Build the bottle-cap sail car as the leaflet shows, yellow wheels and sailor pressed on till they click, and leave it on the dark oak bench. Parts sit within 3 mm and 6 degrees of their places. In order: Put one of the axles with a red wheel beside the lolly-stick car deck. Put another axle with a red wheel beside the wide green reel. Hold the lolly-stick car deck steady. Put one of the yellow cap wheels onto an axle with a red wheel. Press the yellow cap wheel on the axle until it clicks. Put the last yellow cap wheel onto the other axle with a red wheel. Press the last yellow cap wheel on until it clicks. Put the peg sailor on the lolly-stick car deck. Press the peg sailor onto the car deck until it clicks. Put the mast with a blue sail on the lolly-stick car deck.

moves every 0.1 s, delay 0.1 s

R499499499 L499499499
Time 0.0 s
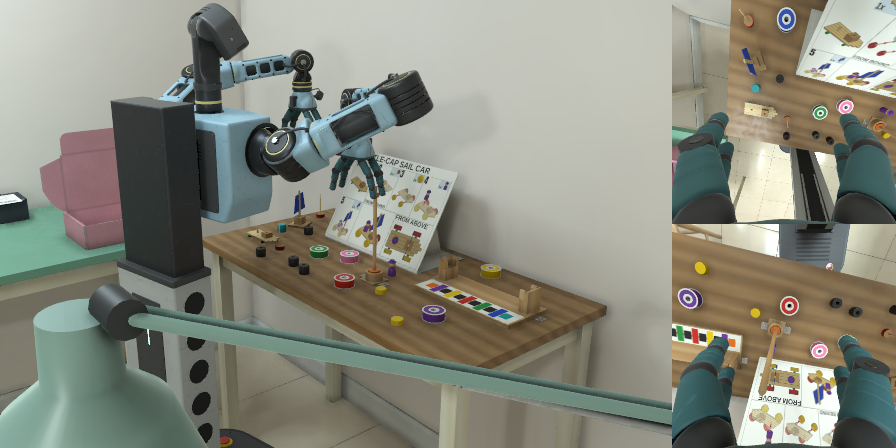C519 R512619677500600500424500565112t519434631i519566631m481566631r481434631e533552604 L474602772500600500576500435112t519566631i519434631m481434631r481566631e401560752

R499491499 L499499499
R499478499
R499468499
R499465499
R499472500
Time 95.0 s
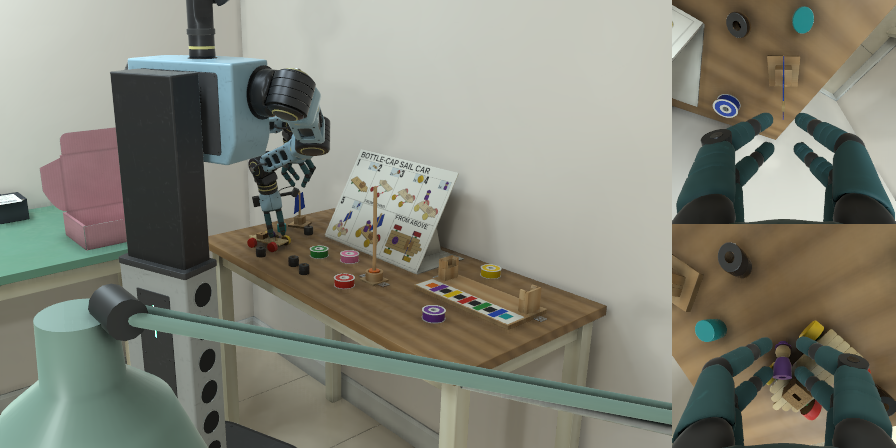C519 R453674761513598517516515402020t518482631i519519631m481518631r481481631e483588693 L470646807514594531408500540022t519519631i519481631m481481631r481519631e396589752

Rt500501499i500498499m500499499r500502499
Rt500504498i500493497m500493498r500508497
Rt500508497i500487495m500486495r500515494
Rt500510496i500484493m500482493r500519492
hold
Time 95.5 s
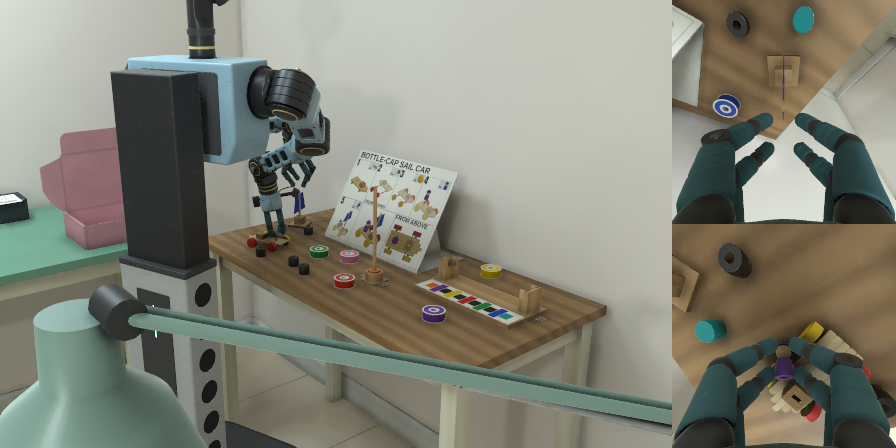C519 R453674761513598518516515403007t518488629i519511629m481517630r481483631e483588693 L470646807514594531408500540022t519519631i519481631m481481631r481519631e396589752

Ri500494497
Rt500498501i500504502m500492497r500509497
Rt500494502i500509503m500498499r500503499
Ri500509503
Rt501500500i500499500m500490497r500510497
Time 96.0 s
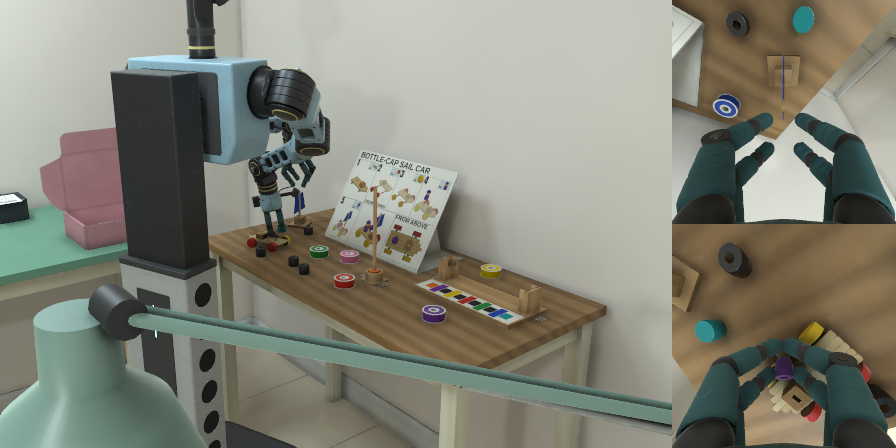C519 R453674761513598518516515403005t518489629i519509628m481517630r481483631e483588693 L470646807514594531408500540022t519519631i519481631m481481631r481519631e396589752

Rt500507497i500489495m500483493r500517493
Rt500508497i500488495m500482493r500518493
Rr500518492
Rt500500501i500499500m500487495r500513495
R500498498t500494502i500509503m500498499r500502499
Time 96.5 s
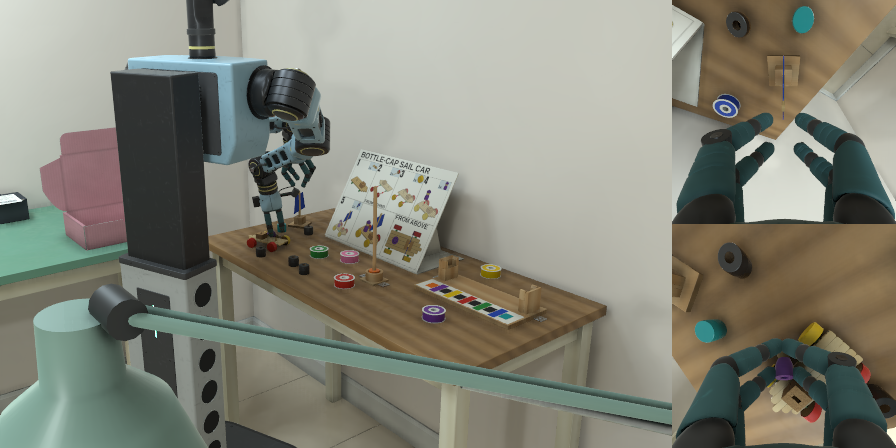C519 R453674761513598518516515403000t518492628i519505626m481517630r481484630e483588693 L470646807514594531408500540022t519519631i519481631m481481631r481519631e396589752

R500495498t500494502i500509503
R500491499t500497501i500505502m500494498r500506498
R500484499t500505499i500494498m500486496r500514495
R501480499t500509497i500487495m500482493r500518493
R501481498502496502500t500507497
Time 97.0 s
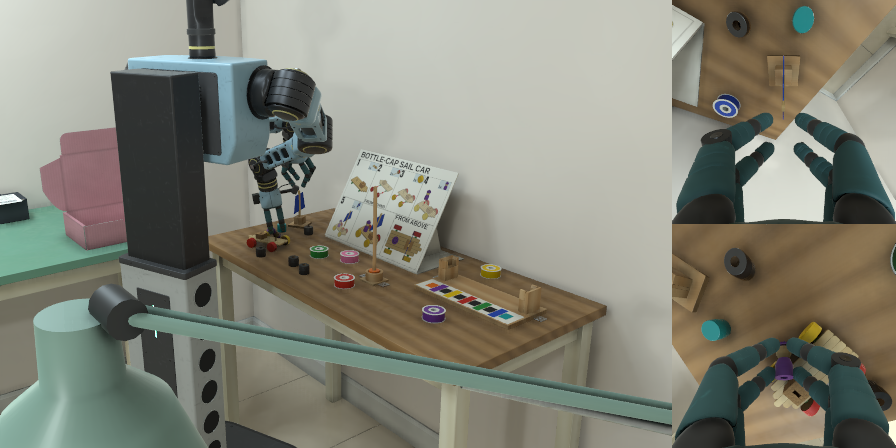C519 R452670761513598518516516403000t518492628i519506627m481516630r481484630e486586693 L470646807514594531408500540022t519519631i519481631m481481631r481519631e396589752

R503485497504492503500i500493497
R505488494507486504500t500493503i500510505m500498501r500502501
R508489492510482505500m500497501
R510489489513478505500i500509504r500503501
R511489486516475505500m500495500r500505500
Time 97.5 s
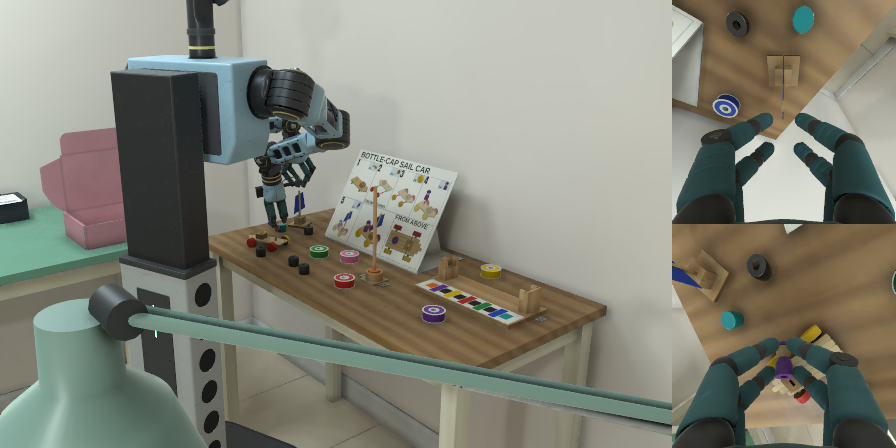C519 R454664759503595530534527410011t518486631i519513631m481517632r481482632e500583690 L470646807514594531408500540022t519519631i519481631m481481631r481519631e396589752

R512488484519473503500r500505499
R512488482522471502500m500494499r500506498
R513489480525470501500m500494498r500506498
R514489478527470500500m500493498r500507498
R511490478527473499500m500493497r500507497e534516448
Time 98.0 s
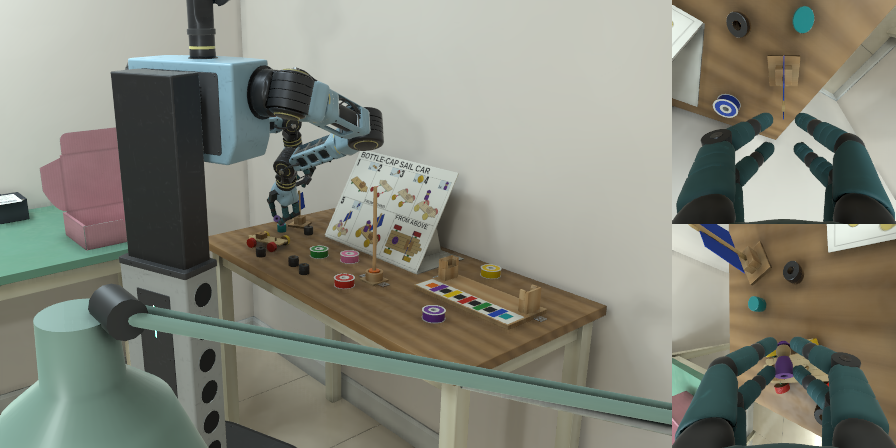C519 R459660754486583554562550439013t518486631i519514631m481517633r481483633e516581679 L470646807514594531408500540022t519519631i519481631m481481631r481519631e396589752

R507490480526476498500e519545428
R508492482525479497500m500492497r500508497e500564412
R514493481529480494500m500492497r500508497e486565404
R519493479534481491500m500491497r500509497e482546412
R519493477538482489500r500509496e483528427
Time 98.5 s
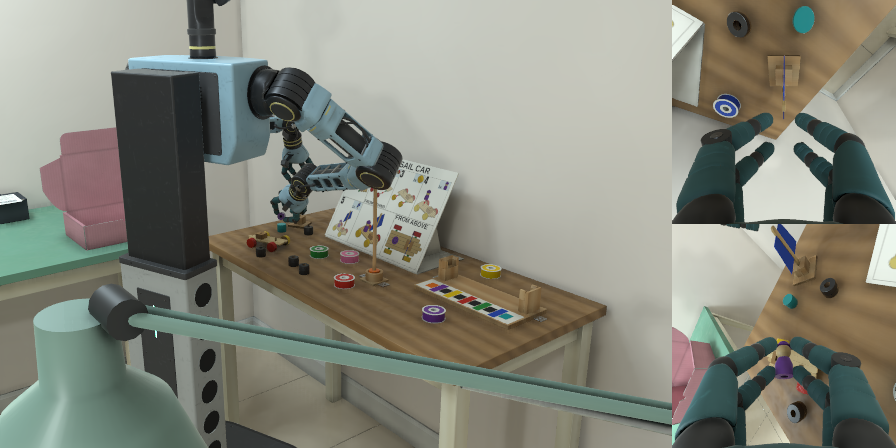C519 R463654745464556575579561492013t518486631i519514631m481517632r481483632e521602642 L470646807513594531408500540022t519519631i519481631m481481631r481519631e396589752

R517491477540484488500m500491496
R514490478540486488500m500490496r500510496
R511489478541489487500
R508488479541491487500m500489496r500511496
R505487480542494487500e493505492
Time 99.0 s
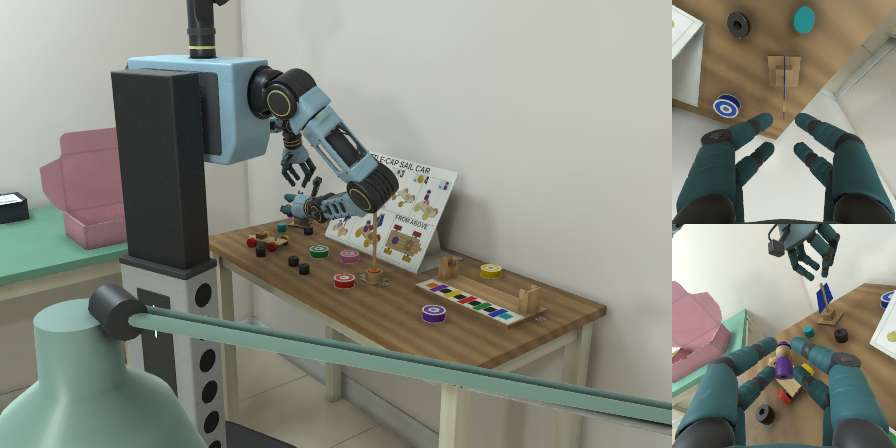C519 R468648736454516587585535539013t518486631i519514631m481516632r481483631e517606624 L470646807513594531408500540022t519519631i519481631m481481631r481519631e396589752

R502484483542497486500e495505503
R499483485540499486500m500488496r500512496e496506509
R495484484534502487500e496505507
R493489482526502489500m500488495r500513496e497503504
R495499485516502492500m500487495e499501506
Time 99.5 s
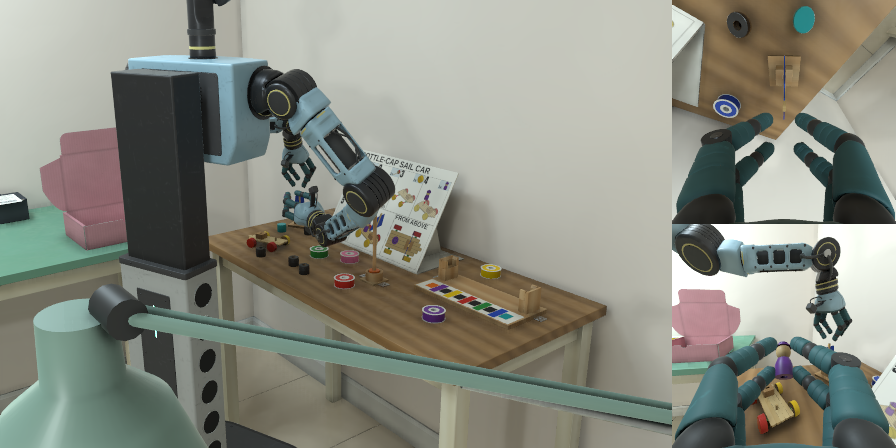C519 R467641729451479585587493549013t518486631i519514631m481516631r481484631e516607625 L470646807513594531408500540022t519519631i519481631m481481631r481519631e396589752

R497508493e501501512
R494507508m500487495r500514495e502501521
R488501520500499499500m500486495e502501527
R484494526r500515495e501501528
R483492525e500500527
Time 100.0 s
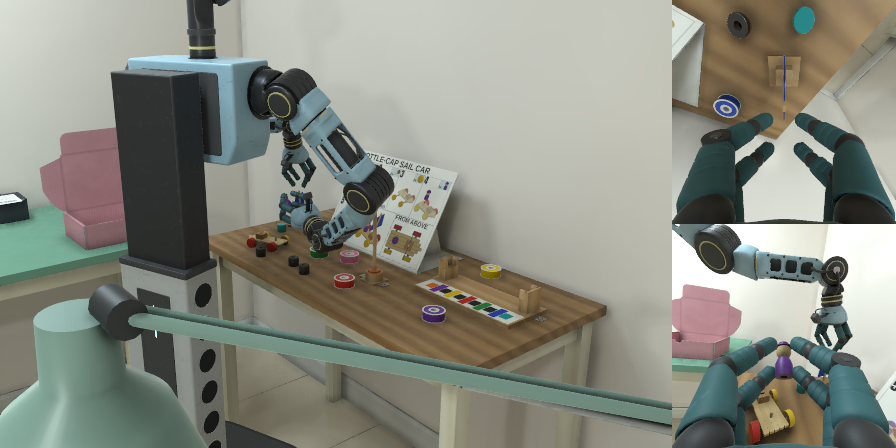C519 R464642732450475583587486548013t518486631i519514631m481516631r481483632e516607632 L470646807513594531408500540022t519519631i519481631m481481631r481519631e396589752

R485493522m500485495r500516494e499500523
R488494518e498500519
R492496511r500516494
Rm500484494
Rr500517493
